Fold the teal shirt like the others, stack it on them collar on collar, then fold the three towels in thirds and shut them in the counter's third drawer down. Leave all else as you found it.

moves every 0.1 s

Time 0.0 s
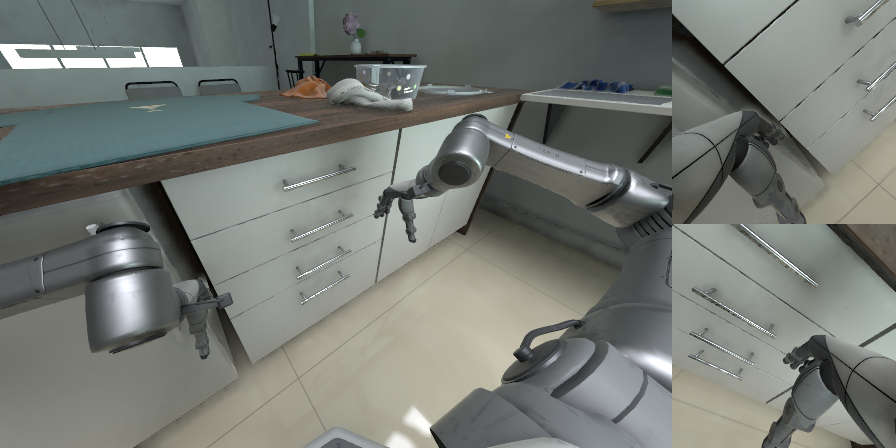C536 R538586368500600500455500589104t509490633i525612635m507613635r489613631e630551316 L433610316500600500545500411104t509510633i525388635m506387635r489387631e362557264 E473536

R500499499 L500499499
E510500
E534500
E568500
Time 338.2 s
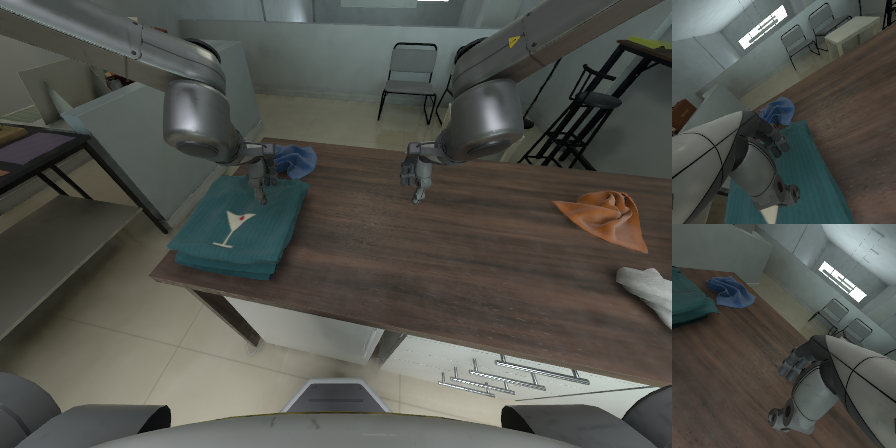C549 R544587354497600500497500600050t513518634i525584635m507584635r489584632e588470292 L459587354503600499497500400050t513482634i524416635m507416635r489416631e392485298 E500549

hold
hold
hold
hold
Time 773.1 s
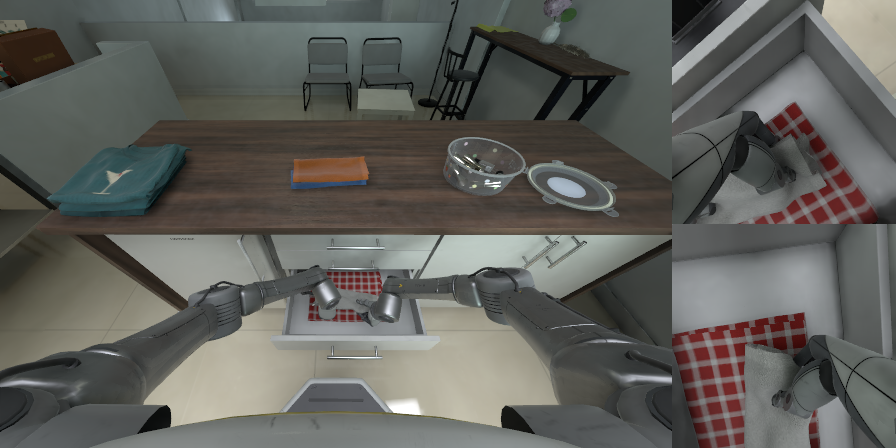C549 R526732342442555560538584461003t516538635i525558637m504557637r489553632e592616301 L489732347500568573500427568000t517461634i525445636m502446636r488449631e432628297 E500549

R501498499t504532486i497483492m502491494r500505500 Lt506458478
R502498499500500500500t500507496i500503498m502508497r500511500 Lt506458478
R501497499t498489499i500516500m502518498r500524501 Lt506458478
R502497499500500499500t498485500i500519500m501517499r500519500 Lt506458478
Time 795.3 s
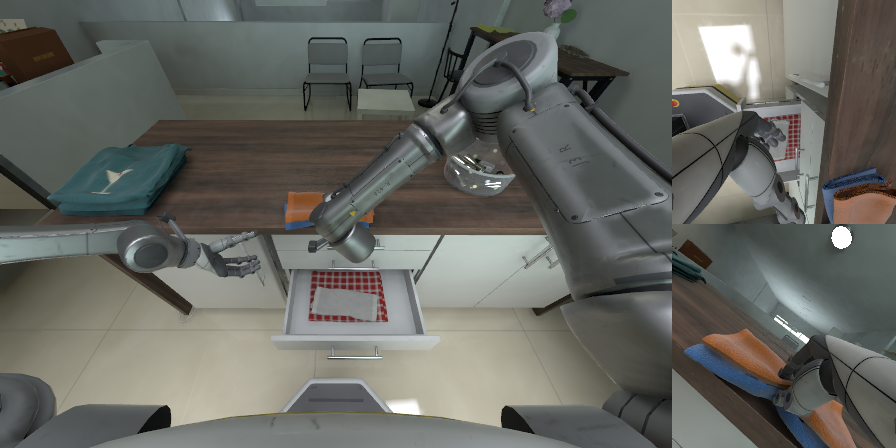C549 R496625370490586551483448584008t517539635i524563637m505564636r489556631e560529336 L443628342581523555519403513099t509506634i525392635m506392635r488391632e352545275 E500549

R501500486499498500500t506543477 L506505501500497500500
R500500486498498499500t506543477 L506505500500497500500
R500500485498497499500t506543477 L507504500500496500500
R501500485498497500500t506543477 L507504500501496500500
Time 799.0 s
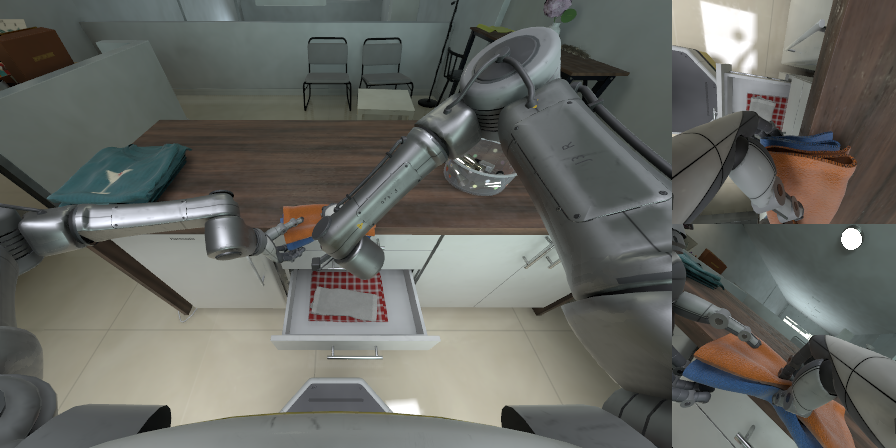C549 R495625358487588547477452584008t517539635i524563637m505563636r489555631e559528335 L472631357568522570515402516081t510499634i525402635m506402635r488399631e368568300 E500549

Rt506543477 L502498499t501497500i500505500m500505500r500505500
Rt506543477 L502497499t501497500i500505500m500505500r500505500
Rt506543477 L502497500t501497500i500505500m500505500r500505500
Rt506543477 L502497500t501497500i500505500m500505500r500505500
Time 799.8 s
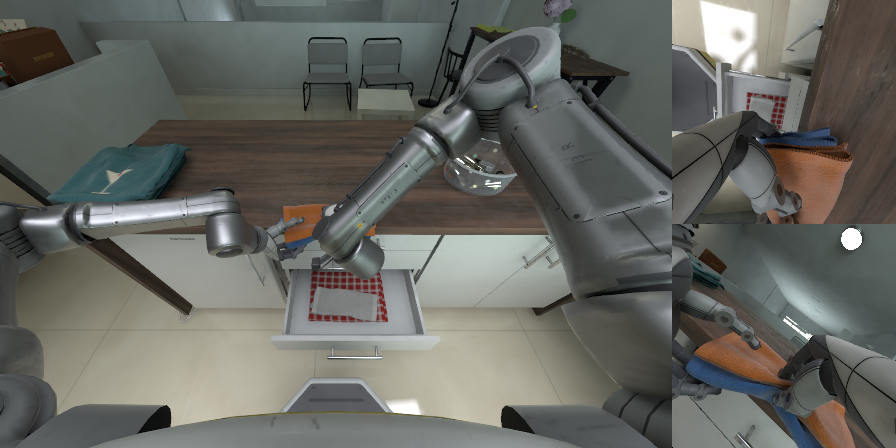C549 R495625358487588547477452584008t517539635i524563637m505563636r489555631e559528335 L472629357568522570515402516062t512491634i525414635m506413635r488411631e368567300 E500549

Rt506543477 L502497499t501496500i500505500m500505500r500505500
Rt506543477 L502497500t501495500i500505500m500505500r500505500
Rt506543477 L502497500t501495500i500505500m500505500r500505500
Rt506543477 L502498500t501495500i500505500m500505500r500505500
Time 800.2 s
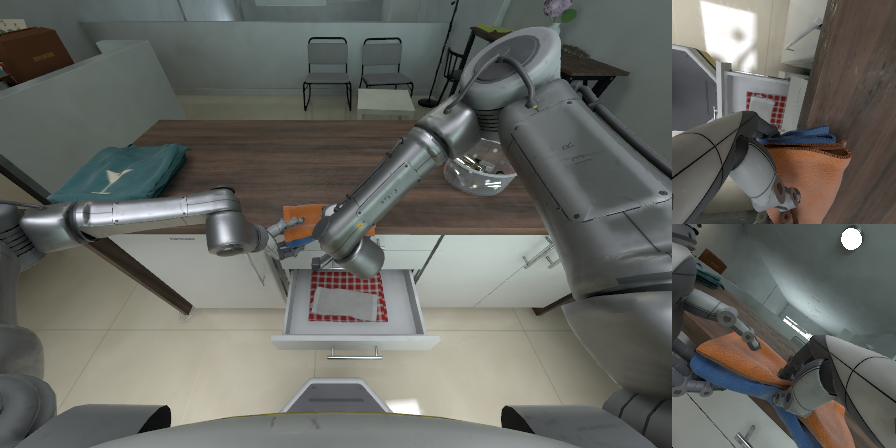C549 R495625358487588547477452584008t517539635i524563637m505563636r489555631e559528335 L473628357568522570515402516048t513485634i525421635m506420635r488418632e368567301 E500549

Rt506543477 L502498499t501495500i500505500m500505500r500505500
Rt506543477 L501497500t501495500i500505500m500505500r500505500
Rt506543477 L501497500t501495500i500505500m500505500r500505500
Rt506543477 L501497501t501495500i500505500m500505500r500505500
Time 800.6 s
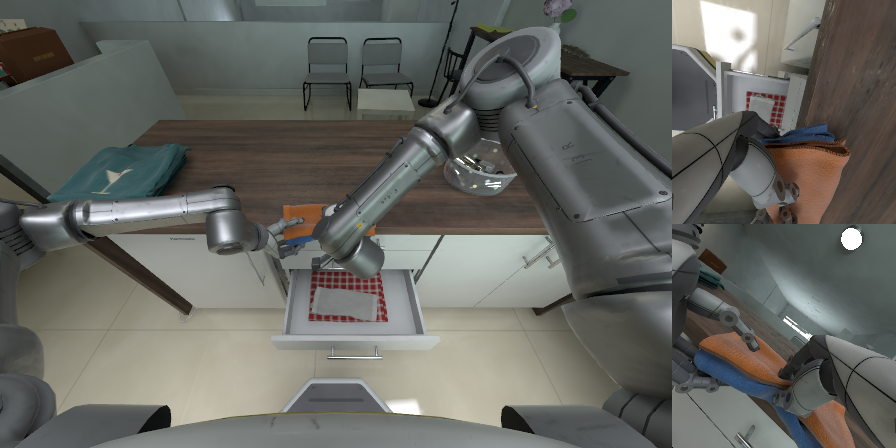C549 R495625358487588547477452584008t517539635i524563637m505563636r489555631e559528335 L473628358568522570515402516038t514480634i525427635m506426635r489424631e368567301 E500549

Rt506543477 Lt501495500i500505500m500505500r500505500
Rt506543477 L501497500t501495500i500505500m500505500r500505500
Rt506543477 L501497500t501495500i500505500m500505500r500505500
Rt506543477 L502497501t501495500i500505500m500505500r500505500
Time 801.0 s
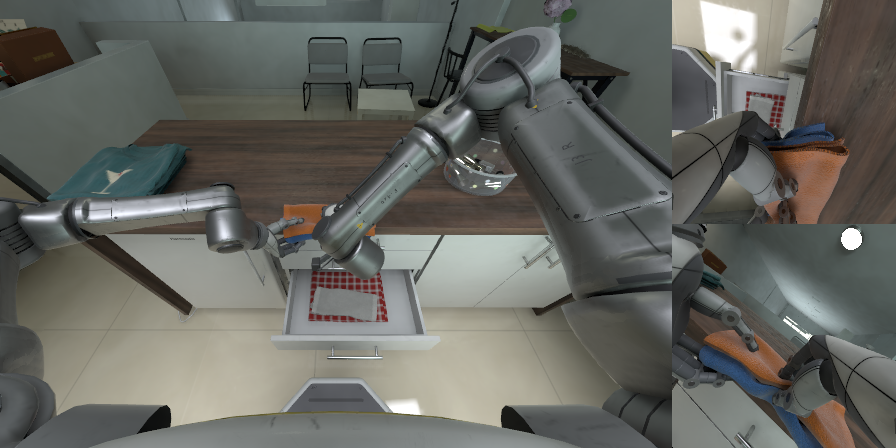C549 R495625358487588547477452584008t517539635i524563637m505563636r489555631e559528335 L473627358568522570515402516024t515474634i525433636m506433635r489431632e368566301 E500549

Rt506543477 L502497501t501495500i500506500m500505500r500506500
Rt506543477 L501497500t501495500i500506500m500505500r500506500
Rt506543477 L501497500t501494500i500506500m500506500r500506500
Rt506543477 L501497500t501494500i500507500m500506500r500506500
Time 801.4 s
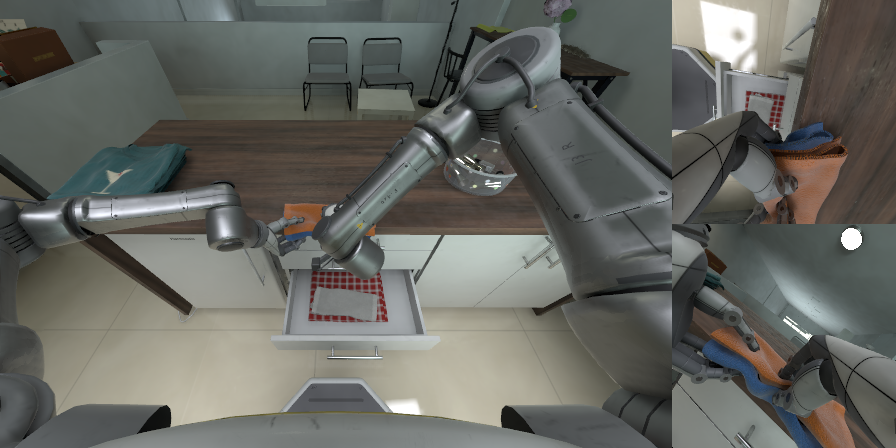C549 R495625358487588547477452584008t517539635i524563637m505563636r489555631e559528335 L473626359568522570515402516017t515471635i525438636m506438636r489438632e369566302 E500549

Rt506543477 Lt501492499i499508499m500506499r500506500
Rt506543477 Lt501496499i499509498m500507499r500506500
Rt506543477 Li499508498m500507499r500506499
Rt506543477 Li499503499m500507499r500506499
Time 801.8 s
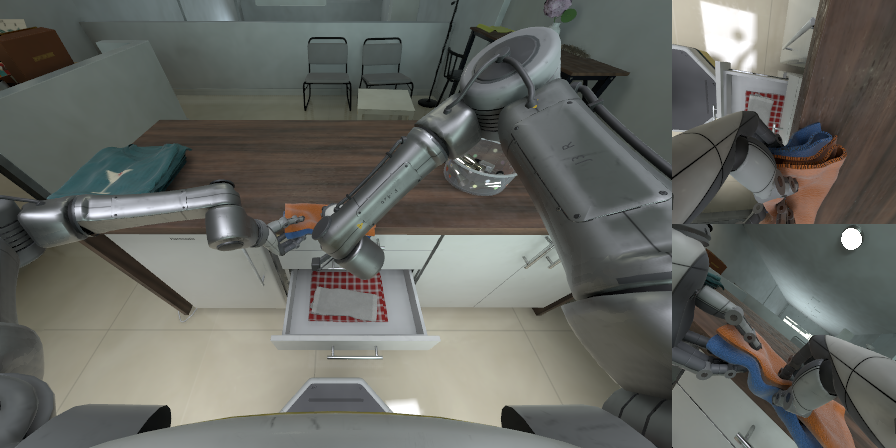C549 R495625358487588547477452584008t517539635i524563637m505563636r489555631e559528335 L473626359568522570515402516015t514474635i526443636m506442637r488444632e369565302 E500549

Rt506543477 Lt501492499i499503499m500503499
Rt506543477 Lt502480496i498508497m500504497
Rt506543477 Lt501492499i500504499m500504498
Rt506543477 Lt502485497i499507498m500505498
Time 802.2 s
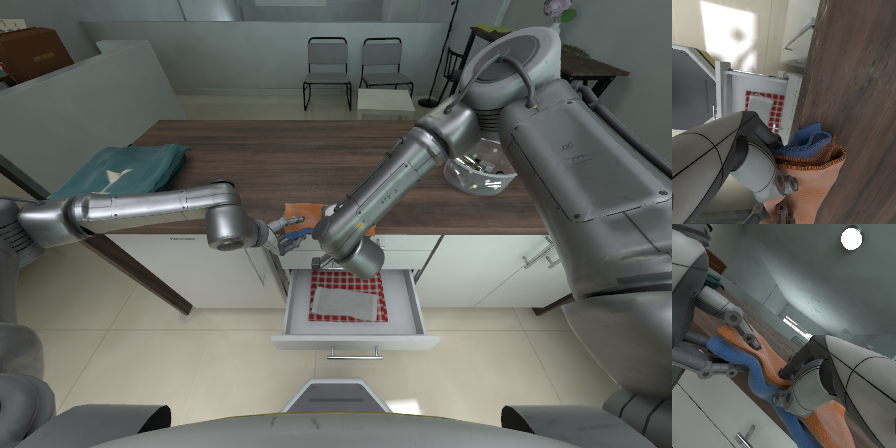C549 R495625358487588547477452584008t517539635i524563637m505563636r489555631e559528335 L473626359568522570515402516014t515473635i526443636m507443637r488446632e369565302 E500549

Rt506543477 Lt504469490i496515493m499510495
Rt506543477 Lt503477495i497511496m499507497
Rt506543477 Lt505463487i495518492m499511494
Rt506543477 Lt507452478i494525487m499515491
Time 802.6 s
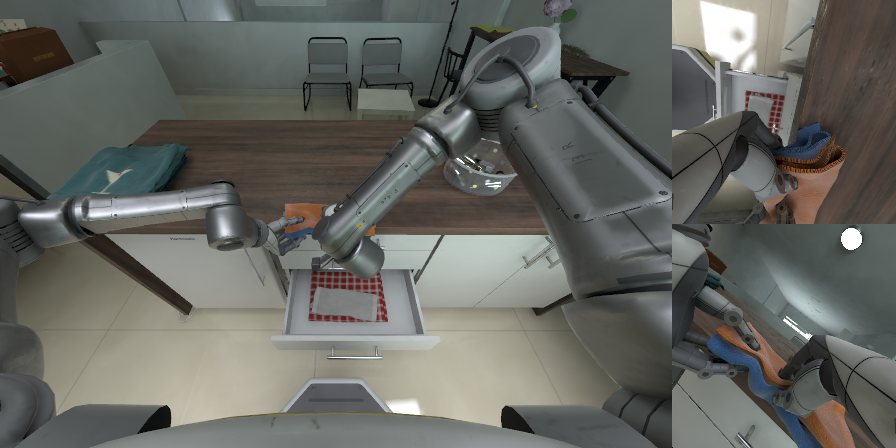C549 R495625358487588547477452584008t517539635i524563637m505563636r489555631e559528335 L473626359568522570515402515011t515471635i526445636m506443637r488446632e369566302 E500549

Rt506543477 Lt507452477i493525487m499516491r500503499
Rt506543477 Lt507452478r501508496
Rt506543477 Lt506453478i493525487
Rt506543477 Lt507452478
Rt506543477i496473487 Lt507452478
R501500498t502528489i498486495m501497498r500507502 Lt507452478
R501499498500501500500t496490501i501517502m502522502r500526504 L501500499t507452478i492526487m498517492
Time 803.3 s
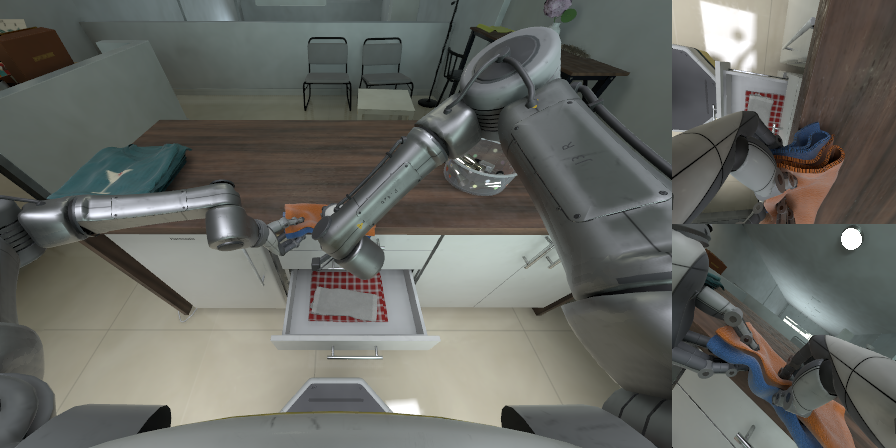C549 R495625358487588547477452584008t517539635i525563637m505564636r489556631e559528335 L473626359568522570515402515009t515469635i526445636m507443637r489446632e369566302 E500549

R501498497t493459500i500536501m501536501r500548501 Lt507452478
R501498498500502500500t492452498i500543498m500540498r500541499 L501501499t507452477m498517491r500506497
R501497498t494462496i499537494m500526497 Lt507451477m499517490
R500497497501501500500t498486498i500515497r500512497 L501500499t507451477
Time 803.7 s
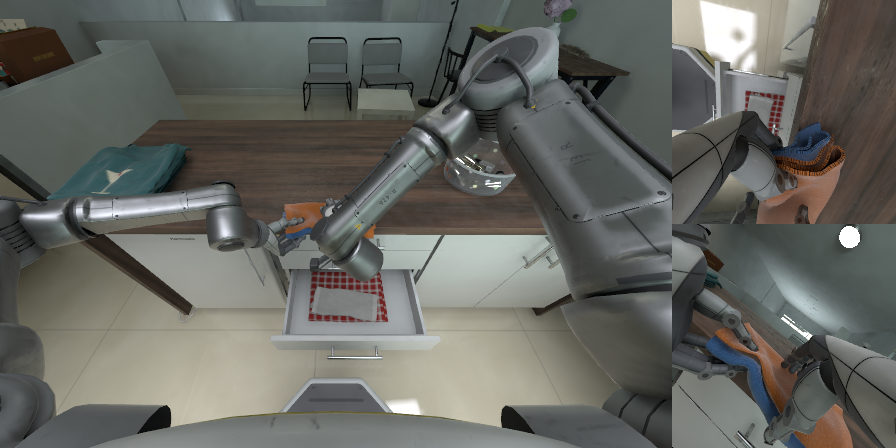C549 R496625357489588547479452585095t510495634i525607636m506606636r489603633e559528335 L473626359568522570515402516009t515470635i526446636m508444637r489447632e369566302 E500549

R501497497501501500500i500502499r500506499 L501500499t507451477i492526487
R501497497t500502500i500496501 Lt507451477m498517491
R501497497500502500500 L501501499t507451477
R501497497 Lt507451477
